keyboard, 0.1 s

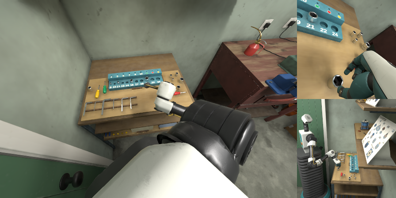R 102 575 410, 0 100 -1, 36 1 93, 17, tips 15 25 125, 15 69 126, 6 43 74, -10 40 66, -22 39 60. Base. Head -43 55. Camera 659, 0 82 57, 100 0 0

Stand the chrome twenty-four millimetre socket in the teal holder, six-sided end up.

> a1 x1
